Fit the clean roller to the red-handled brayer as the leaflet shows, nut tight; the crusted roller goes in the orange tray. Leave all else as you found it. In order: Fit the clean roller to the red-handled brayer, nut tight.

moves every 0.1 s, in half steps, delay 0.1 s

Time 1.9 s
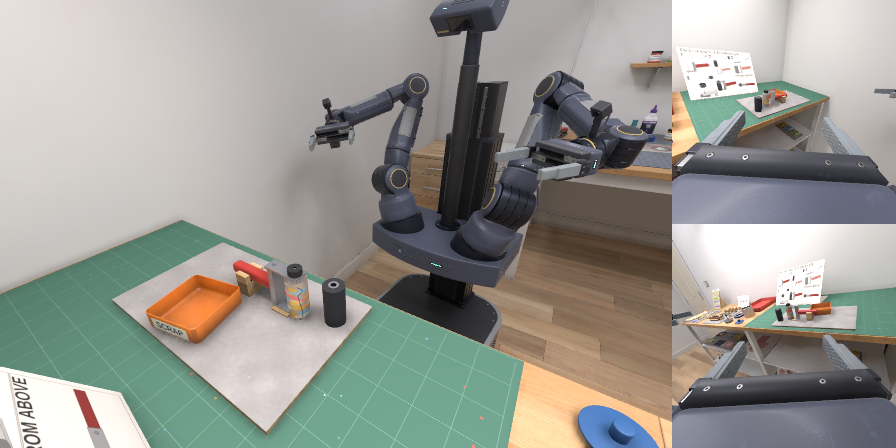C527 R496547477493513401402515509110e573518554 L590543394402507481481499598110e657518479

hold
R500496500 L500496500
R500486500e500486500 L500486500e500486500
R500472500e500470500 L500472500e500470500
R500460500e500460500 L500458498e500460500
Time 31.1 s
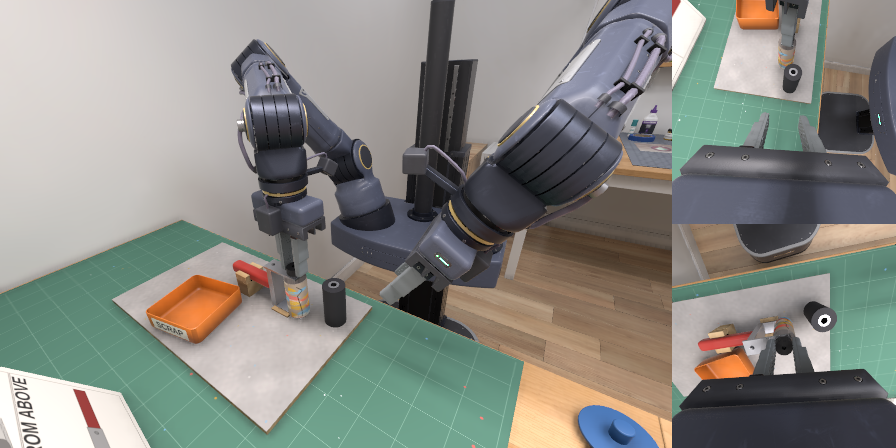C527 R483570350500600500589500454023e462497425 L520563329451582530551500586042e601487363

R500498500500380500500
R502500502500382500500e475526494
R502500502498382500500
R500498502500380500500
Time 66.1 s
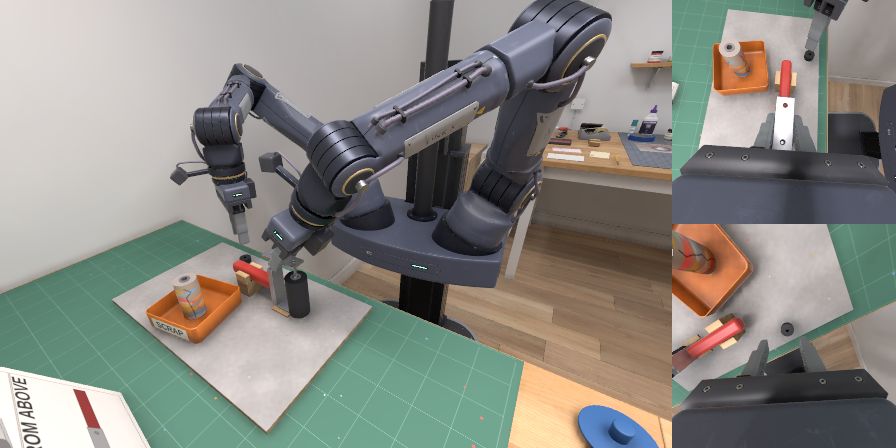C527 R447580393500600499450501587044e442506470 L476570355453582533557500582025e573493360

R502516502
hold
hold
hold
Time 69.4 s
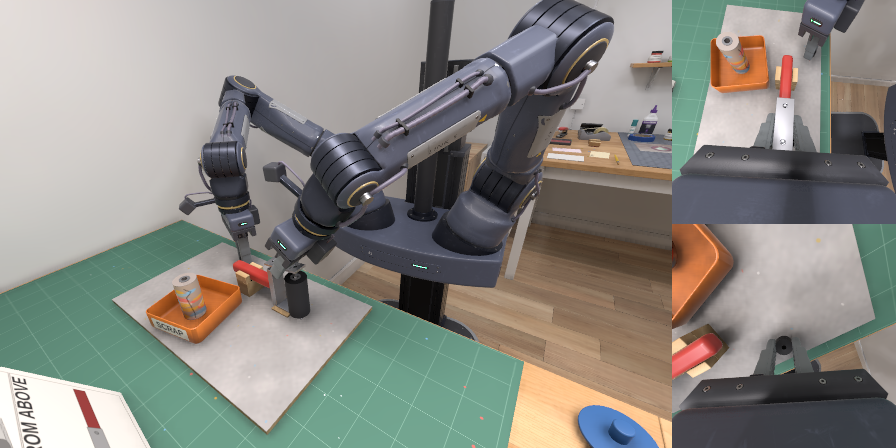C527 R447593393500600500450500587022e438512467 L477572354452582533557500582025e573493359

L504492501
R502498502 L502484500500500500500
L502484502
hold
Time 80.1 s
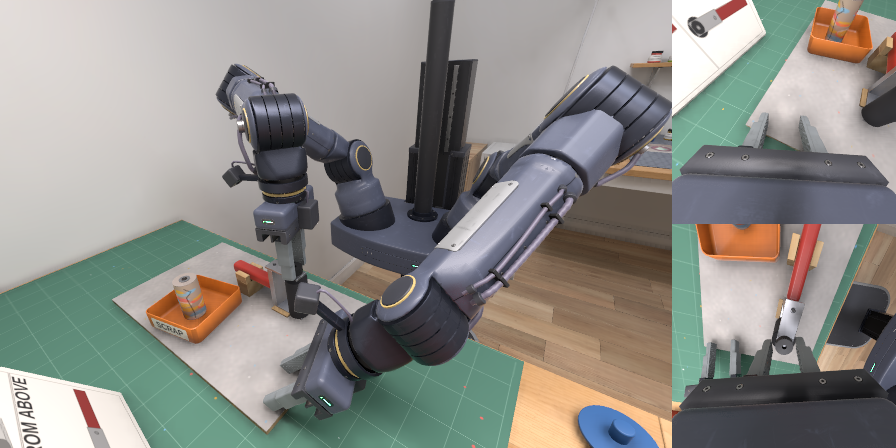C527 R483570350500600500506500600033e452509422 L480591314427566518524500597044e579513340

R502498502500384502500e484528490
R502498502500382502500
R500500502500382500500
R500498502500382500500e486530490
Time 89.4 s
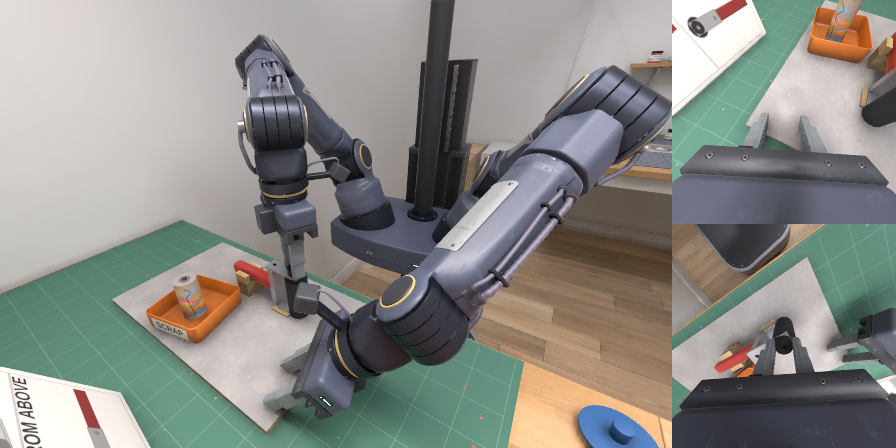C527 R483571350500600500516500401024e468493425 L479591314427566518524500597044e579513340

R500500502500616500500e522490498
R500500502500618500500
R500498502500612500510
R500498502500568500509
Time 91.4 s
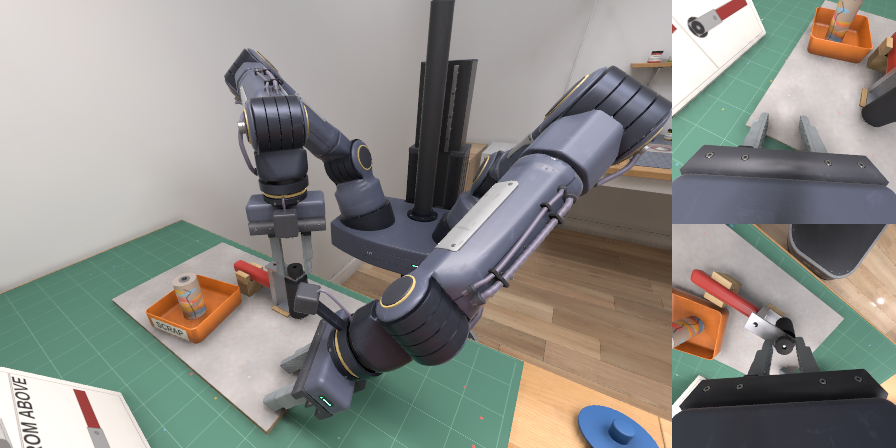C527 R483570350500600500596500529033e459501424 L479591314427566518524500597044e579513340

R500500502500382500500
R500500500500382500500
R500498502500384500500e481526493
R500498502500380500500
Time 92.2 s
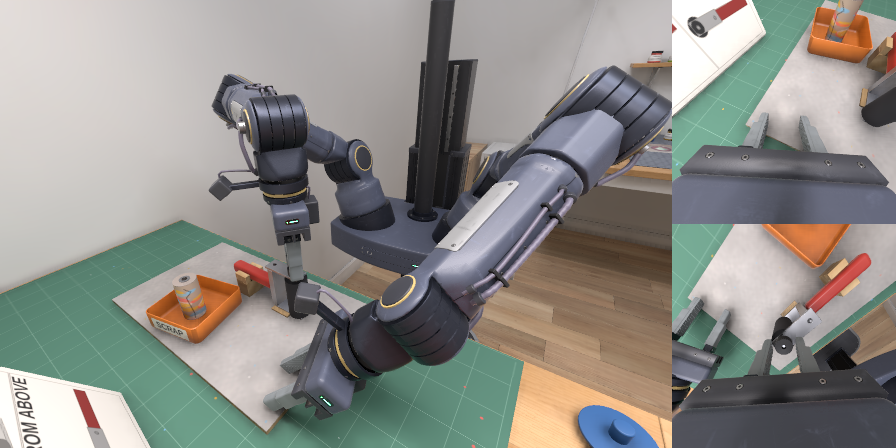C527 R483571350500600501444499583033e450512421 L479591314427566518524500597044e579513340

R502498502500382500500e486530490
R500498502500382500500
R500500502500390500467
R500500502498430500500
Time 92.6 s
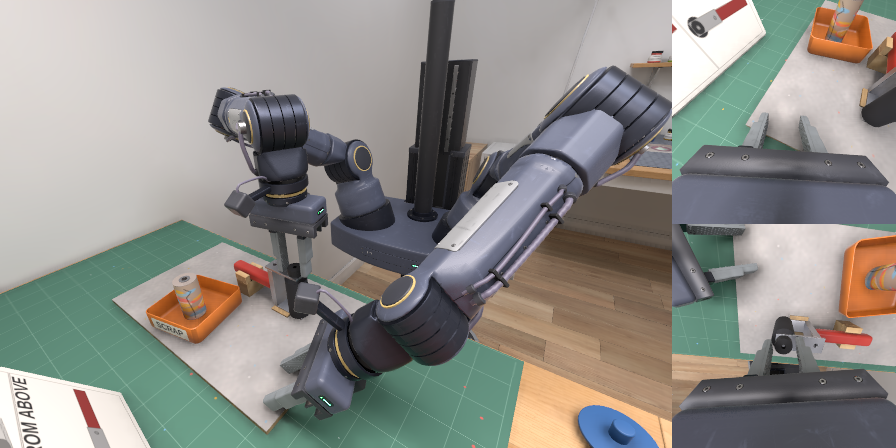C527 R483571350500600501403500523033e448517419 L479591314427566518524500597044e579513340

R500500500498474500500
hold
R502498502
hold
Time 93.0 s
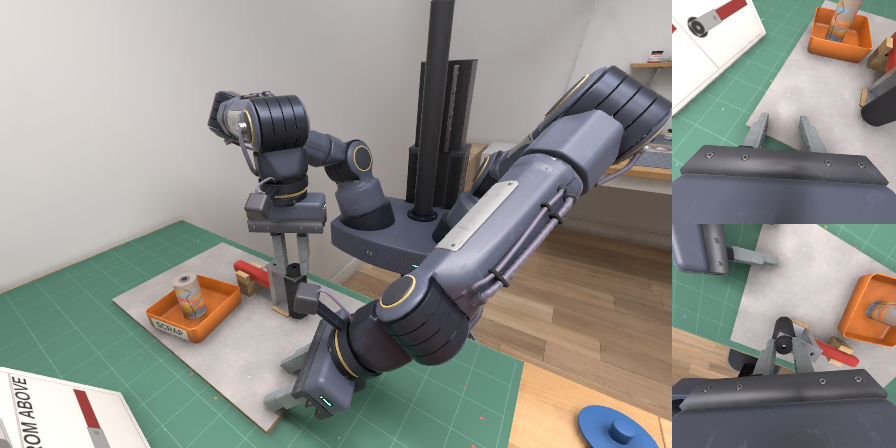C527 R483571350500600500401500511023e447518420 L479591314427566518524500597044e579513340

hold
hold
R500498502500550500500e502498498
R500498502500598500500
R500498502500616500500
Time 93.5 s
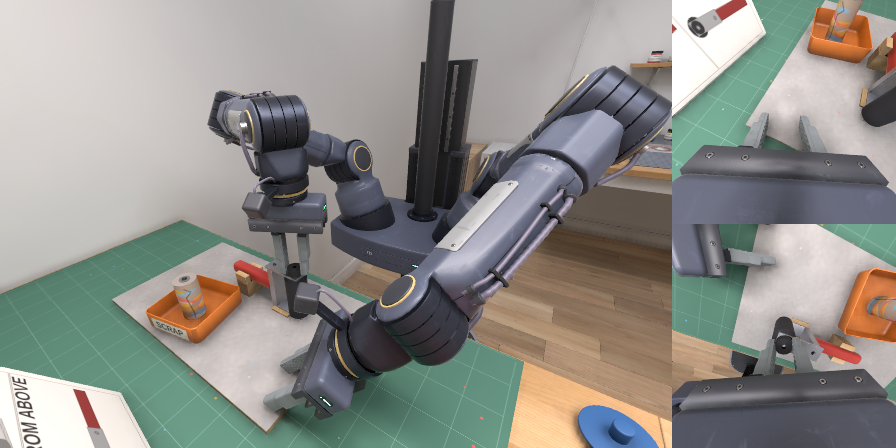C527 R483571350500600500407500535023e448516420 L479591314427566518524500597044e579513340

R500498502500618500500e515476506
R500498500500620500500
R500498500500620500500
R502498502500620500500e515476504
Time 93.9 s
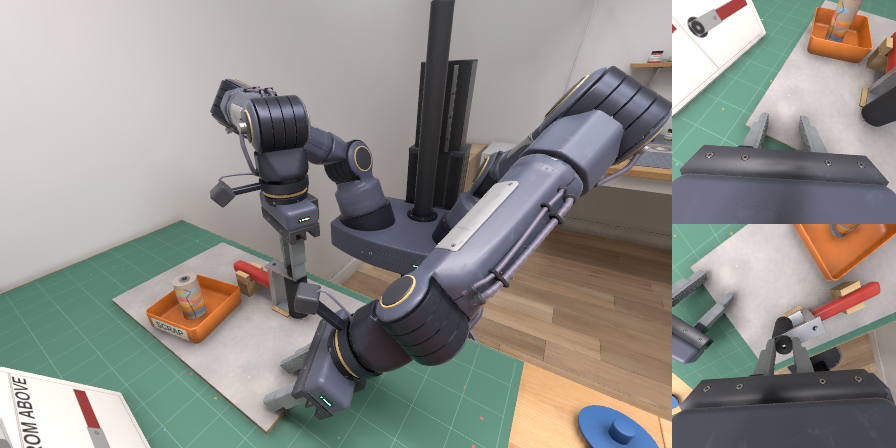C527 R483571350500600500477500597023e452510422 L479591314427566518524500597044e579513340

R502498502500620500500
R500498502500618500500
R500498502500618500500
R500498502500618500500e517480503
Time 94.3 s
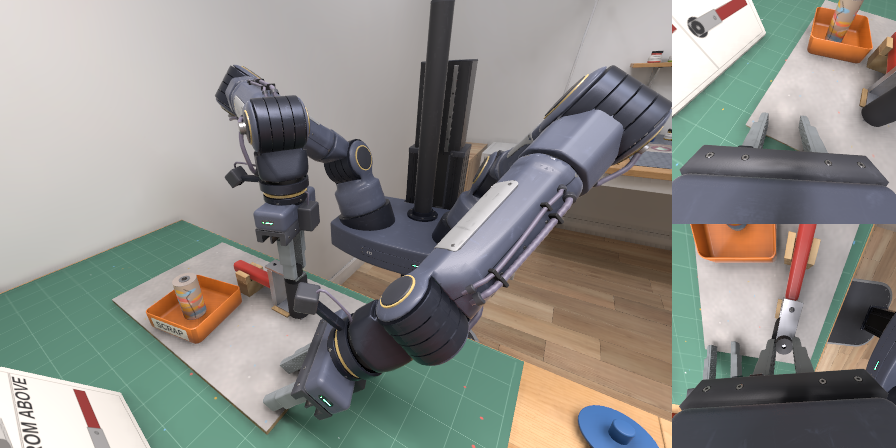C527 R483571350500600500553500585023e456504423 L479591314427566518524500597044e579513340

R500498502500618500500
R500498502500618500500
R500498502500618500500e520480501
R502498502500616500500
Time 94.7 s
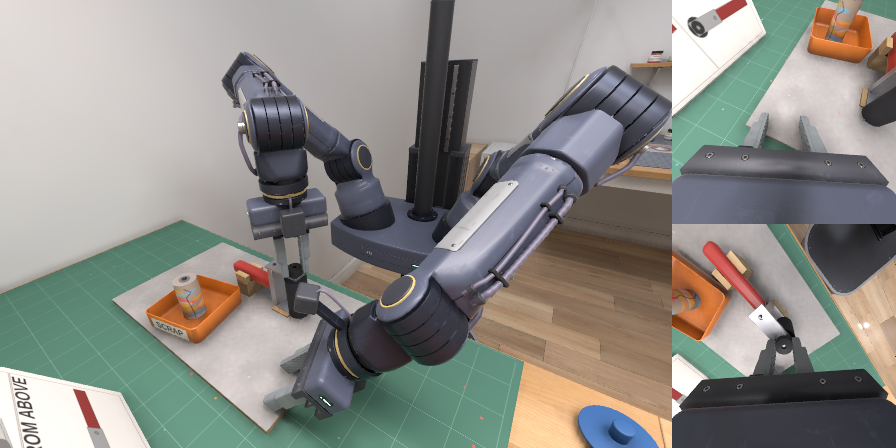C527 R483571350500600500599500513023e460500424 L479591314427566518524500597044e579513340

R502498502500618500500
R502498502500620500500e524484500
R500498502500618500500
R500498500500618500500
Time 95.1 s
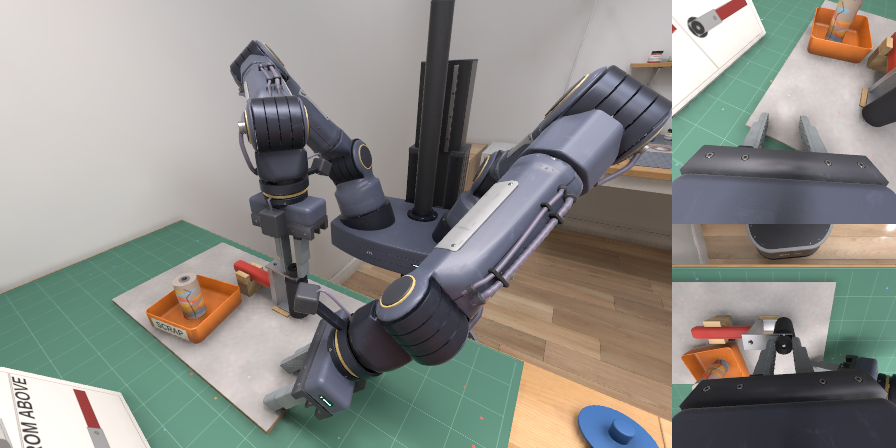C527 R483571350500600500573500432023e465495425 L479591314427566518524500597044e579513340

R500498500500618500500
R500498502500618500500e520486499
R500498502500620502500
R500498502500618502500
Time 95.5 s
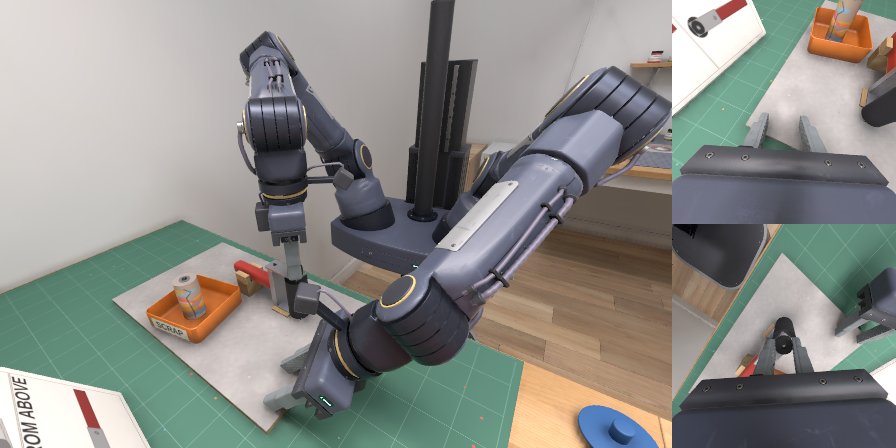C527 R483571350500600500494500400023e470492425 L479591314427566518524500597044e579513340

R500498502500612500510
R500498502500568500500
R500498502500526500500
hold
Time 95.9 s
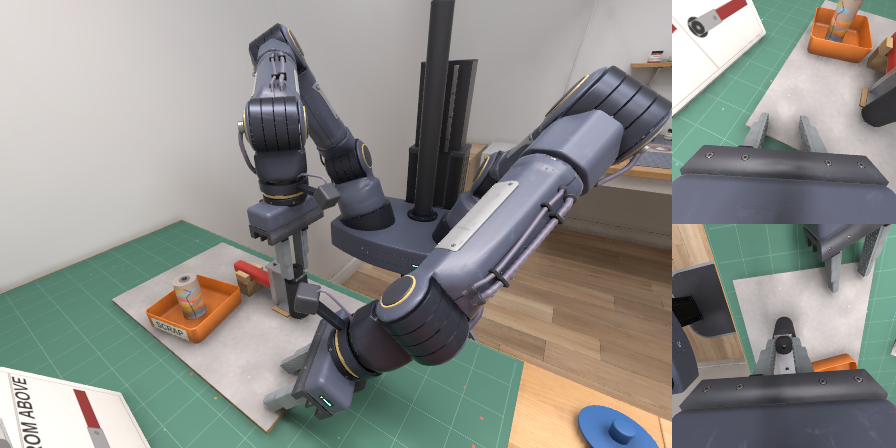C527 R483571350500600500435500424033e474490425 L480591314427566518524500597044e579513340

R500500502500492500500e491506497
R500500502500454500500e483510497
R500500502500412500500
R500498502500394500500
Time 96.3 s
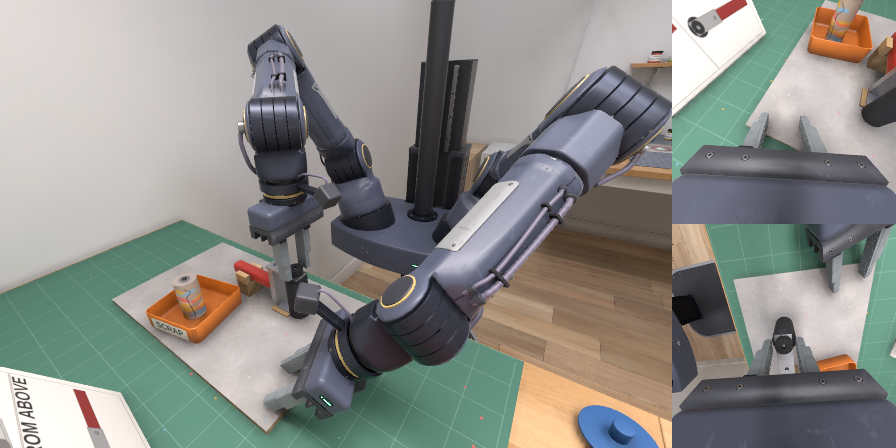C527 R483571350500600500454500411033e471491425 L480591314427566518524500597044e579513340

R500498502500390500500
R500500502500392500500e473518498
R502500502500392500500
R500498500500390500500
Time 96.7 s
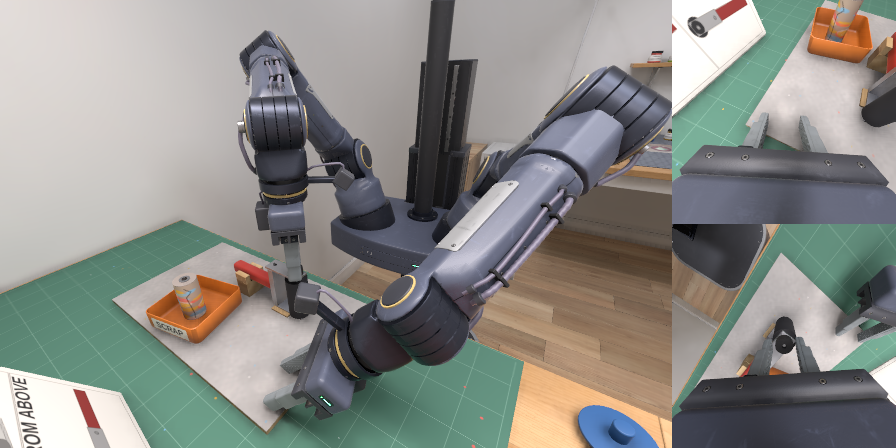C527 R483571350500600500534500406033e466494424 L480591314427566518524500597044e579513340

R500498500500392500500
R500500502500388500500e475522496
R502500502500388500500
R500498502500388500500
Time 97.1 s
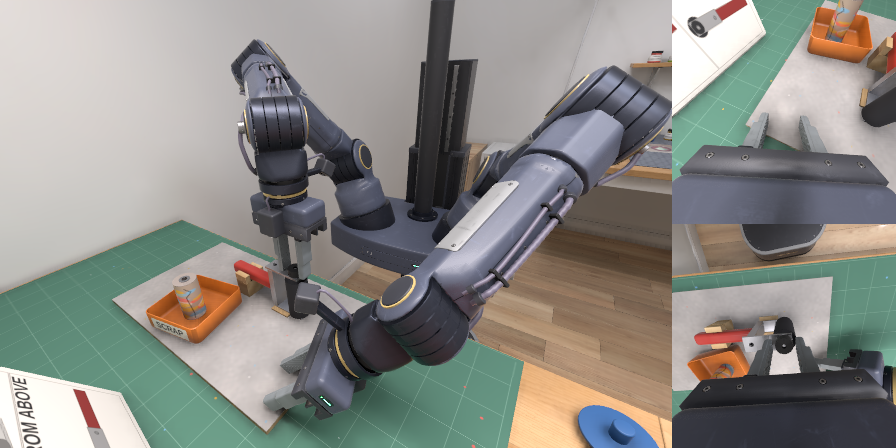C527 R483571350500600500592500461033e462498424 L480591314427566518524500597044e579513340

R500498502500392500500e477522496
R500498502500392500500
R500500502500392500500
R502500502500390500500e481524493
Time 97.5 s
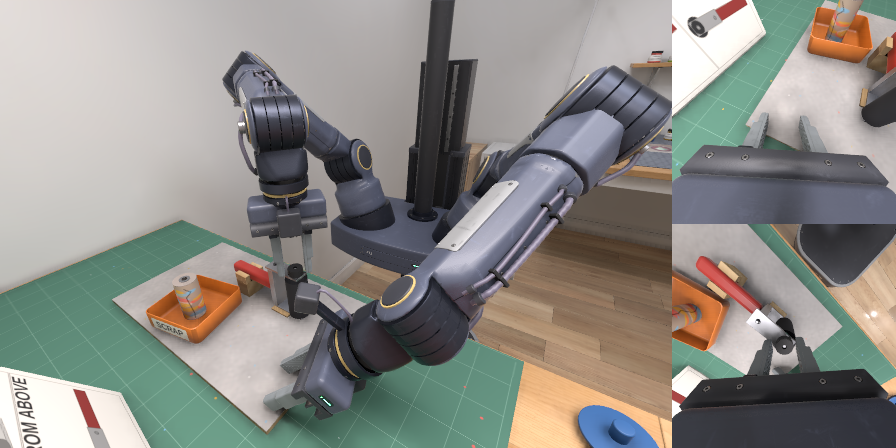C527 R483571350500600500592500540033e457502423 L479591314427566518524500597044e579513340

R500500502500390500500
R500498502500390500500
R500498500498390500500e481526493
R502498500498390500500
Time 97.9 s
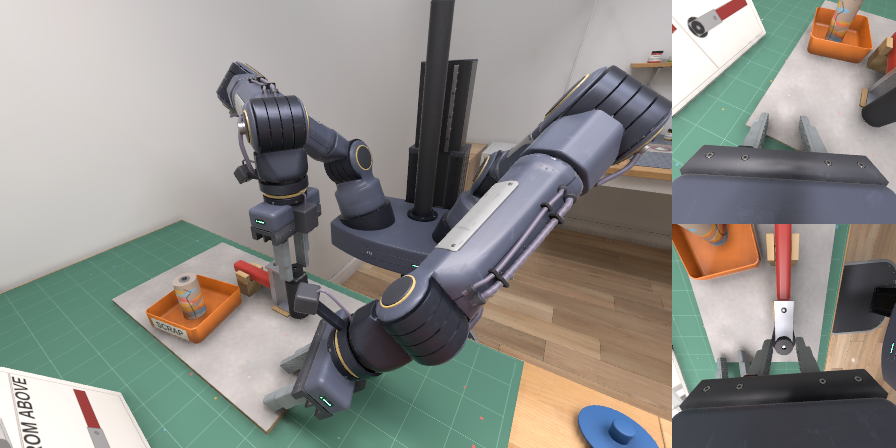C527 R483571350500600500532500595033e453507422 L479591314427566518524500597044e579513340

R500500502500392500500
R500500502500390500500e484528490
R500500502500396500467
R500498502500434500500
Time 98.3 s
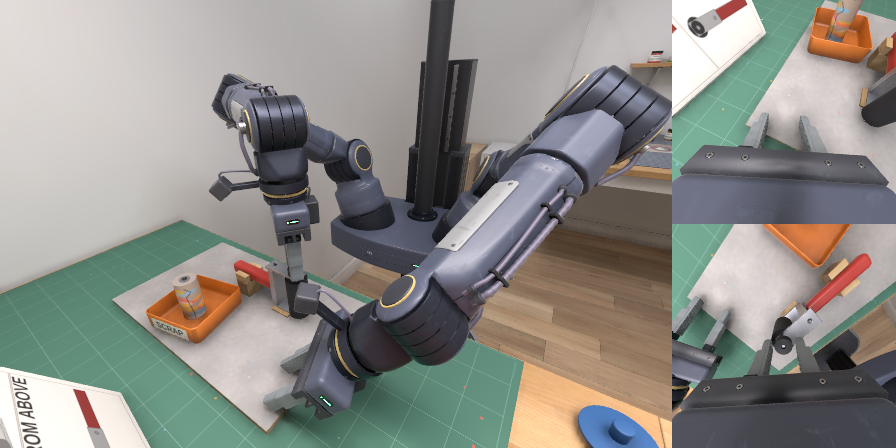C527 R483571350500600500453500589033e450513421 L480591314427566518524500597044e579513340

hold
hold
hold
hold
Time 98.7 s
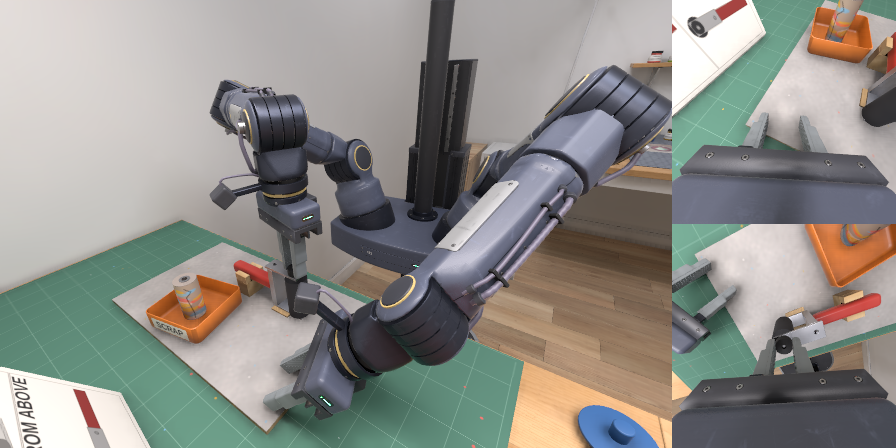C527 R483571350500600500438500578023e450513421 L479591314427566518524500597044e579513340

R500500502500508500500
R500500502500550500500e506494501
R500500502500594500500
R500500502500616502500e515478504
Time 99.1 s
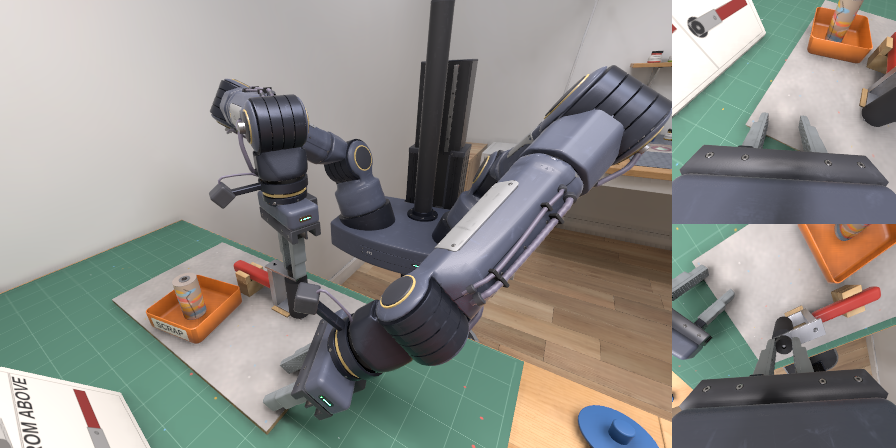C527 R483571350500600500459500591023e451511422 L479591314427566518524500597044e579513340

R502500502500620502500
R502500502500622500500
R502500500500620500500e519478503
R500500500500620500500
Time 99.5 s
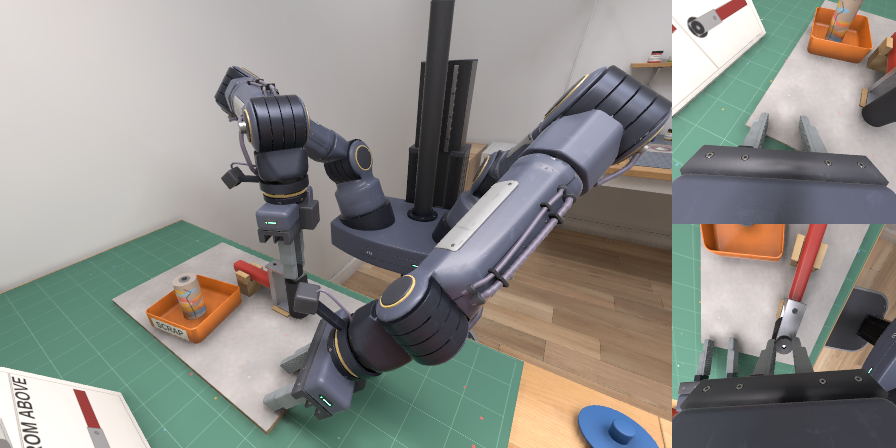C527 R483571350500600500545500589023e455505423 L479591314427566518524500597044e579513340

R500500500500620500500
R500500502498620500500e519478503
R502500502500620502500
R500500502500622500500
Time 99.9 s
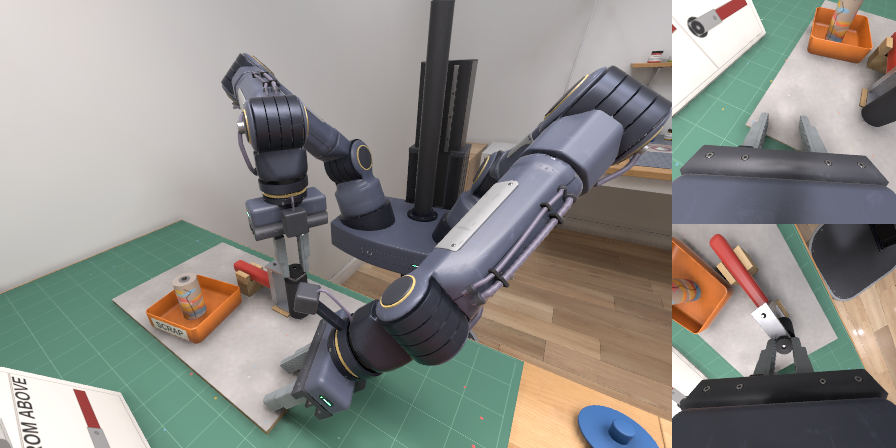C527 R483571350500600500598500521023e459500424 L479591314427566518524500597044e579513340

R500500500500620500500
R500500500500620500500e520484501
R500500502500622500500
R500500502500620500500
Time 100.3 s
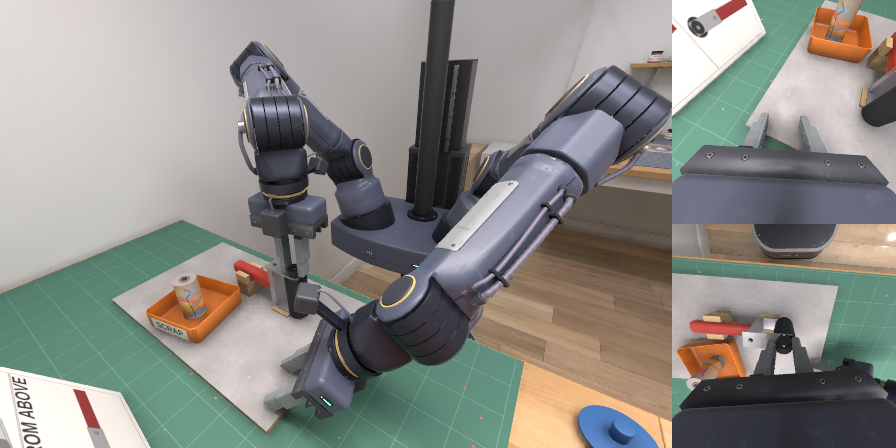C527 R483571350500600500577500437022e464496424 L480591314427566518524500597044e579513340

R500500502500614502500e520486501
R500500502500596502500
R500500502500572500500
R500500502500558500500
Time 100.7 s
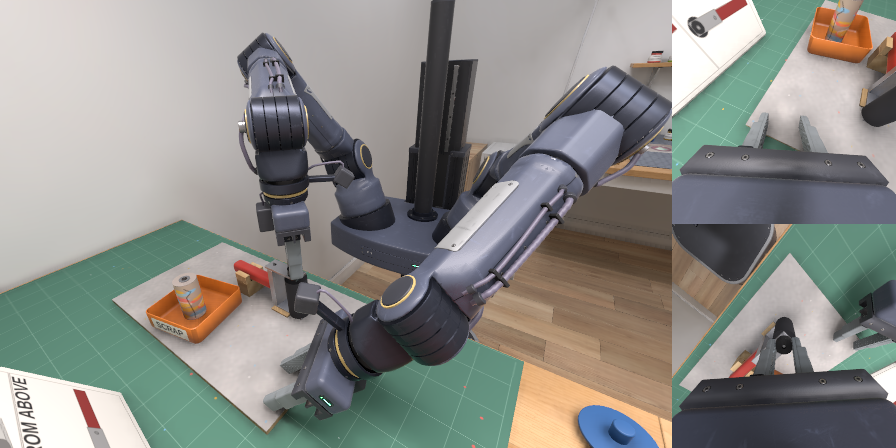C527 R483571350500600500512500401022e469493425 L480591314427566518524500597044e579513340

R500500502500554500500
R500500502500556500500
R500500502500556500500
R500500502500558500500
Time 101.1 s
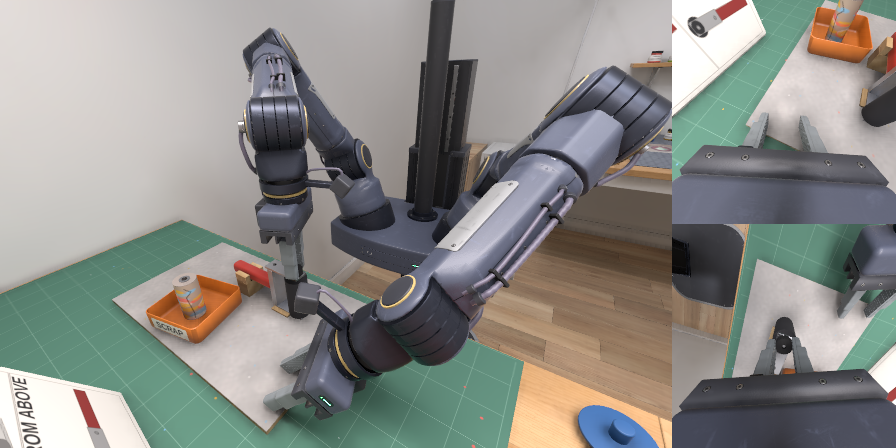C527 R483571350500600500471500404022e471491425 L480591314427566518524500597044e579513340

R500500502500558500500
R500500502500556500500e506498499
R500500502500556500500
R500500502500558500500
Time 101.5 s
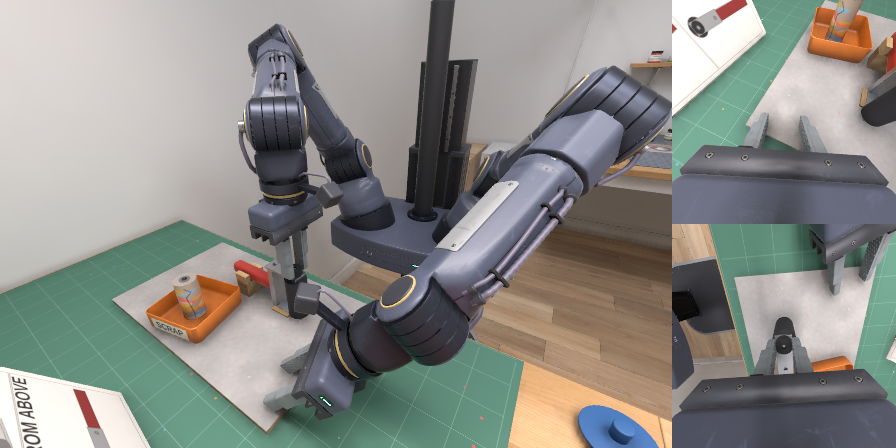C527 R483571350500600500436500424022e473490425 L479591314427566518524500597044e579513340

R500500502500556500500
R501500504500536500500
hold
R502500502500506500500
